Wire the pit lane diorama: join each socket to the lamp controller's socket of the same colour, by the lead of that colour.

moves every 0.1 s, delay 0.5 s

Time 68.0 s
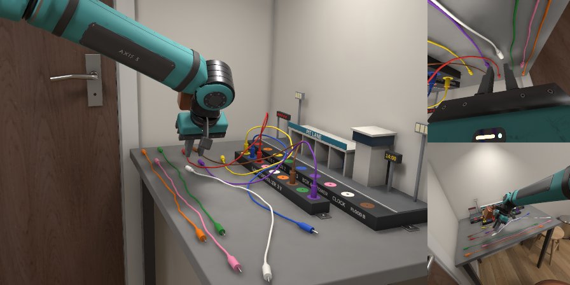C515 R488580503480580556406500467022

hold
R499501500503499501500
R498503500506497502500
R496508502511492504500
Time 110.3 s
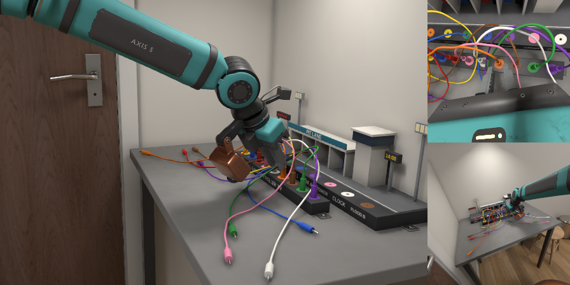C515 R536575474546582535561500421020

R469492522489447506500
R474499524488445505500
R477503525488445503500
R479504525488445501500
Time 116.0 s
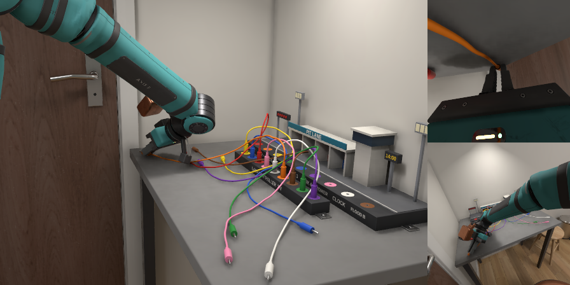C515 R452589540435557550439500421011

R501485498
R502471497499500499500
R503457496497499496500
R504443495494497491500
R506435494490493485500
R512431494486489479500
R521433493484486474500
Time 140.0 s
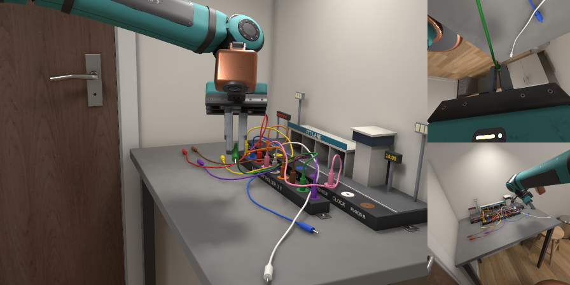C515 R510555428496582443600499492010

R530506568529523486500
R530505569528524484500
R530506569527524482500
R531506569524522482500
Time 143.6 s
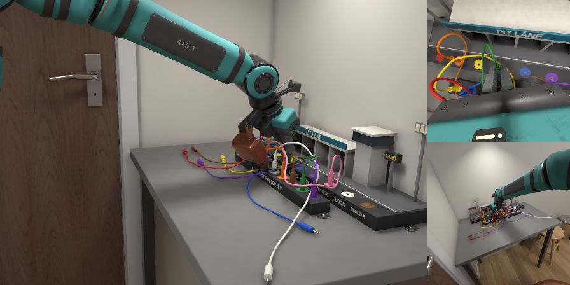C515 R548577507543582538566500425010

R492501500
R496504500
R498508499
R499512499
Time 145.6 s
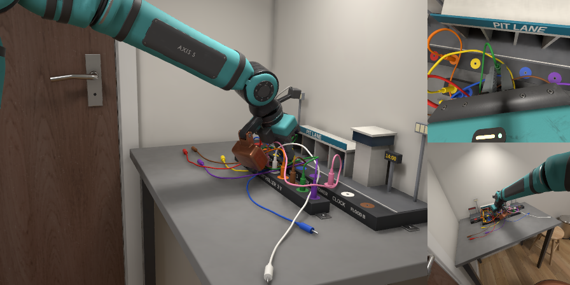C515 R548581506543582538566500425010

R498496498
R496491496
R490481491
R484468486
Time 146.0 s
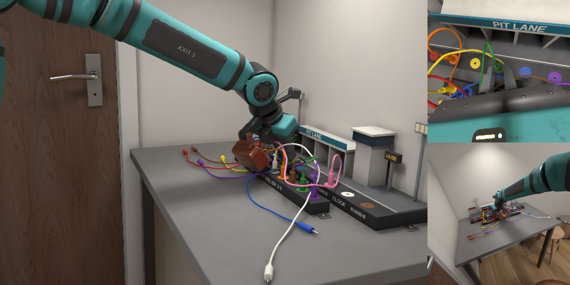C515 R548581506543582538566500425019

R476455479
R471445473499500501500
R469444464498498503500
R470449453495496506500
R475464440490493510500
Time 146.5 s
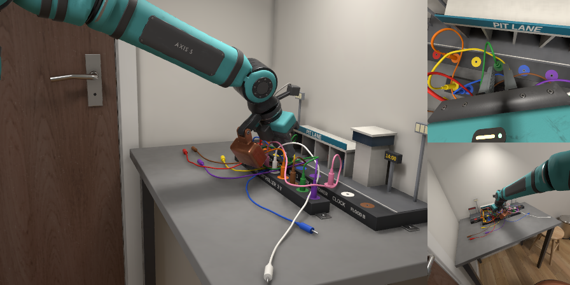C515 R546578505543582538566500425019

R481480430485489514500
R486494424482487517500
R489502421479485518500
R491506419477485518500
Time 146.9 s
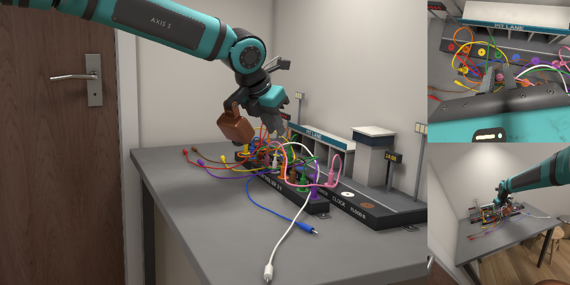C515 R537561495541583538567500426019

R491507419476485518500
R492507419475485517500
R492507419474485516500
R492508419473485515500
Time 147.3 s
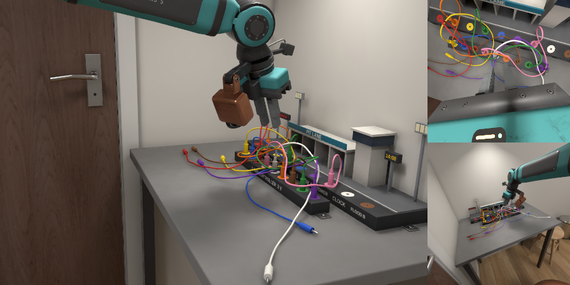C515 R531555473524593528575500434019

R492510420472485514500
R492514421471485512500
R491520423471485511500
R490526426472485510500
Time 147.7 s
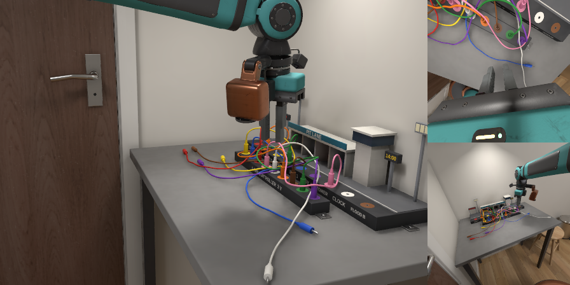C515 R529557448503600505586500448019

R489533429473487508500
R489536435477489506500
R489537443483493504500
R491532454489496503500
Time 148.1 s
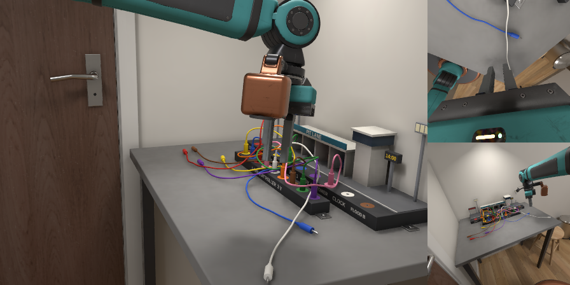C515 R526561422490596474593500464019

R493525467
R495516479
R497508490
R498503496
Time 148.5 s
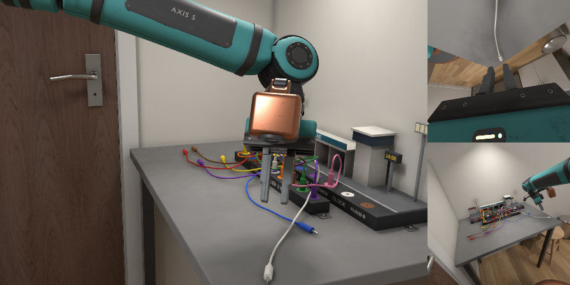C515 R523571399488584448597500477019

hold
hold
hold
hold
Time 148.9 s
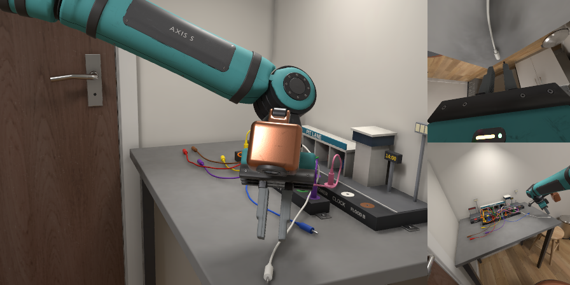C515 R521579389487580442598500479019

hold
hold
R499498501
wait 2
R498502499495500501500
R498507498490500502500
R498516495482500503500
R498522494477500504500
R498524495478500505500
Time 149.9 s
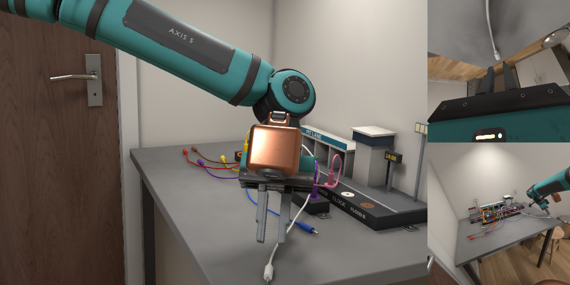C515 R521580388487580442598500479019

R498520497483500504500
R498512499
R498505499496500501481
R499501500
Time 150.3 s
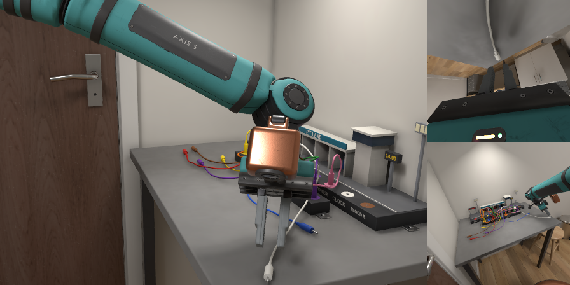C515 R521582387486574434598500479019

hold
hold
hold
hold
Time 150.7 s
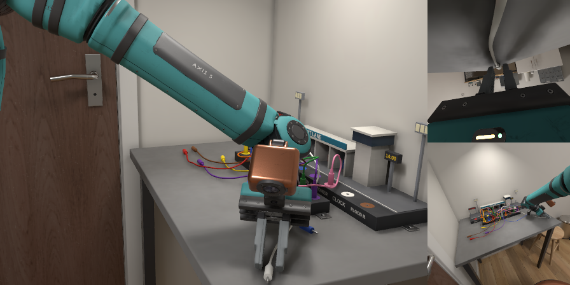C515 R520589386483558421598500479019

R500499500
R500493501
R500485502501500499500
R500468504503500499500
R500453505506500498500
R500439507514501496500
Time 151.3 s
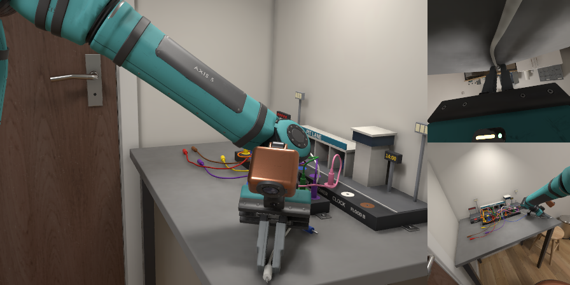C515 R520589386482557420598500479010

R501431509523503494500
R506429516530508492500
R513433525534513490500
R524446538535518488500
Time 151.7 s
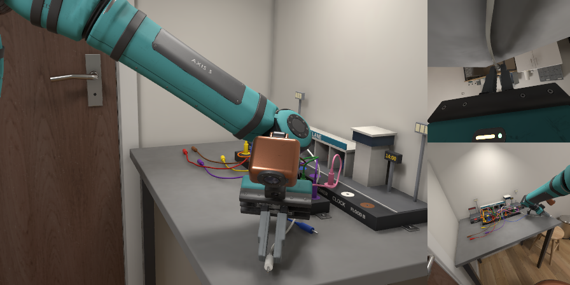C515 R521584387483559421598500479010

R533461549536521486500
R540479557535522484500
R544492561535523481500
R546501563534523479500
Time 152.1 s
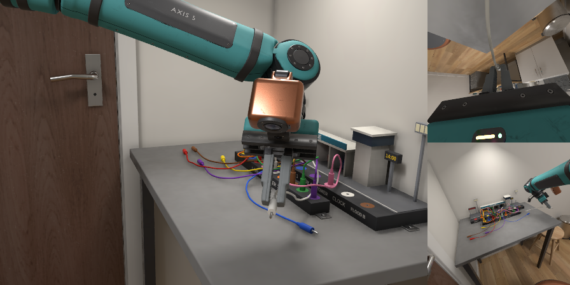C515 R522562390484578439597500474010

R547504564533523477500
R548506565530523475500
R548506564527522475500
R545506560521519479500
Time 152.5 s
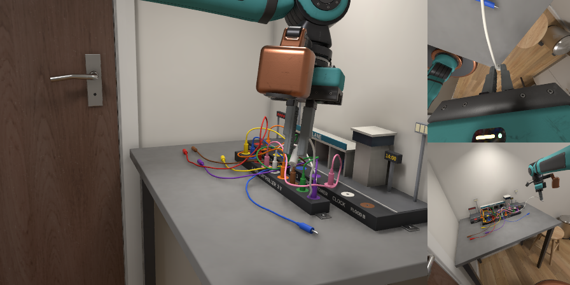C515 R532550406488597477588499452010

R540506554514514485500
R531505542508508491500
R521504530
R511502517
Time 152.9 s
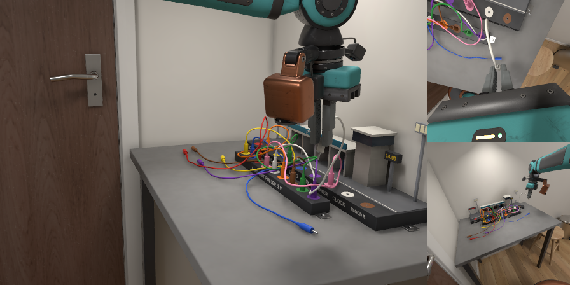C515 R548552427513598512573499431010

hold
hold
hold
hold
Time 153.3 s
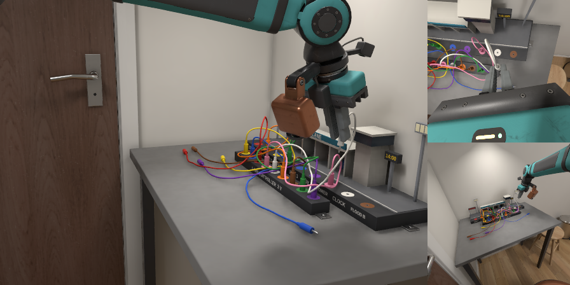C515 R561553443531592524562500421010

R501501502501500498500
R503503503503500497500
R507507506505501493500
R510513509508501490500
R511527510508500489500
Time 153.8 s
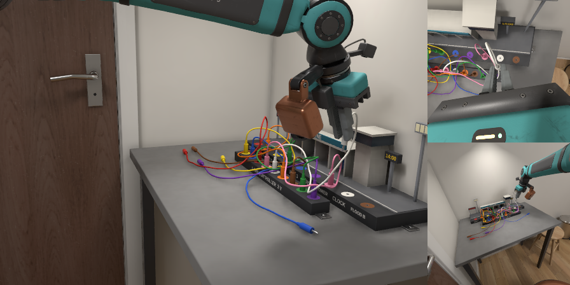C515 R563554446532591525561500421010

R510540509508500490500
R507550506505500493500
R503552503
R500544501
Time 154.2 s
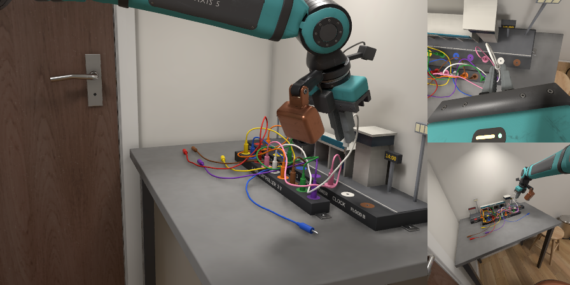C515 R564555447536589528561500421010

R499533500
R499523500
R499518499
R499516500
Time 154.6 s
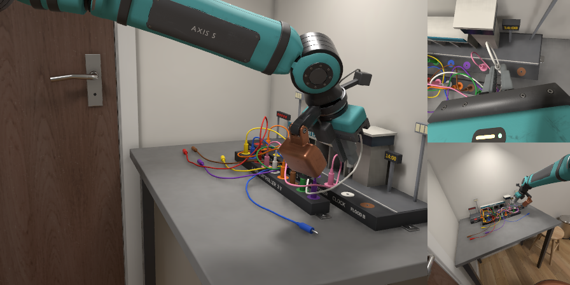C515 R568569450545582535561500421010

R499516500
R499515500
R499512500
R499505501
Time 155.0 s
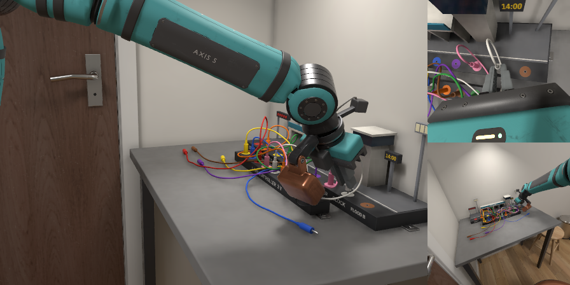C515 R568579450546581535561500421010

R499500501
R499499501
hold
hold
